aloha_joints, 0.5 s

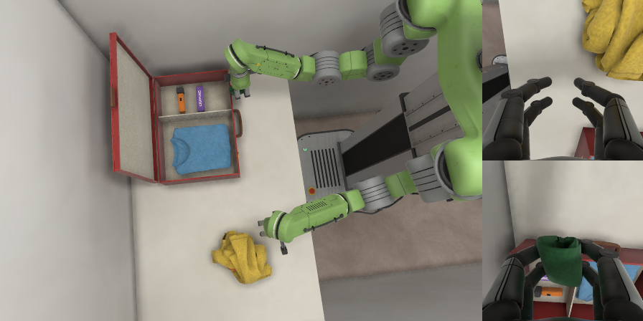R joints 6 -5 65 55 115 154 12, 519 -245 135, 0 1 -100, -12 99 1, 19, tips 18 -18 147, 18 17 146, -18 16 146, -18 -17 146. L joints 13 -29 87 50 128 137 -59, 454 282 111, 0 0 -100, 100 9 0, 33, tips 18 25 147, 18 -25 147, -18 -25 147, -18 25 147. Torso joints 743. Base. Camera 565 253 1257, -2 -19 -98, -99 11 -1
[0.221, -0.510, 1.510, 0.877, 2.236, 2.390, -1.038, 0.26, 0.018, 0.025, 0.147, 0.018, -0.025, 0.147, -0.018, -0.025, 0.147, -0.018, 0.025, 0.147, 0.112, -0.088, 1.133, 0.960, 2.015, 2.683, 0.206, 0.15, 0.018, -0.018, 0.147, 0.018, 0.017, 0.146, -0.018, 0.016, 0.146, -0.018, -0.017, 0.146, 0.743, 0.000, 0.000, 0.000]

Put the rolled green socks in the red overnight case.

[0.221, -0.511, 1.512, 0.877, 2.235, 2.391, -1.039, 0.27, 0.018, 0.024, 0.147, 0.018, -0.024, 0.147, -0.018, -0.024, 0.147, -0.018, 0.025, 0.147, 0.142, 0.250, 0.842, 0.863, 2.125, 2.552, 0.361, 0.14, 0.018, -0.017, 0.147, 0.018, 0.016, 0.145, -0.018, 0.015, 0.145, -0.018, -0.017, 0.146, 0.743, 0.000, 0.000, 0.000]
